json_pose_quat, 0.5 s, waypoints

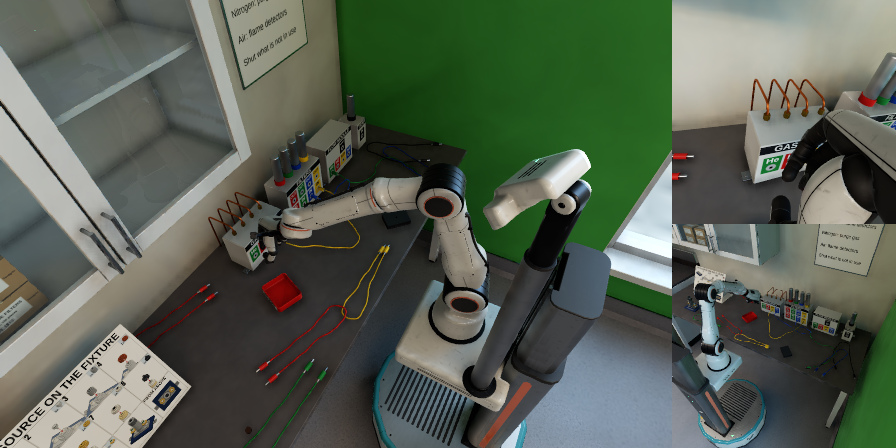R 693 131 1014, 22 28 -93, 78 -62 -1, 9, tips 24 45 154, 25 88 156, 9 61 106, -14 57 94, -30 55 85. Base. Camera -8 682 2049, 39 -55 -73, -85 -51 -7
{"arm": {"position": [0.693, 0.131, 1.014], "rotation": [0.082, -0.886, -0.426, -0.163], "gripper": 0.009, "thumb": [0.024, 0.045, 0.154], "index": [0.025, 0.088, 0.156], "middle": [0.009, 0.061, 0.106], "ring": [-0.014, 0.057, 0.094], "little": [-0.030, 0.055, 0.085]}, "base": [0.000, 0.000, 0.000]}

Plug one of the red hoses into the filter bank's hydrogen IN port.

{"arm": {"position": [0.809, 0.259, 0.928], "rotation": [0.084, -0.879, -0.439, -0.167], "gripper": 0.008, "little": [-0.030, 0.056, 0.085]}}
